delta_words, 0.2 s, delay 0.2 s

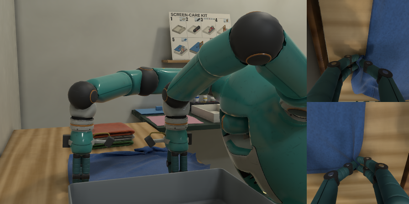R -189 338 839, -5 100 -2, 25 -1 -97, 0, tips 0 -9 146, 12 4 147, -12 3 148. L 58 338 858, -1 100 0, -24 0 97, 0, tips 0 10 146, 12 -4 147, -12 -4 148. Base. Camera 357, 0 14 99, 100 0 0

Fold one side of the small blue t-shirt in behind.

R up 1 away 1 tipaway 0t500534477i500476485m500472482 L up 4 away 1 tipaway 0 open 1t500465478i500525485m500529482
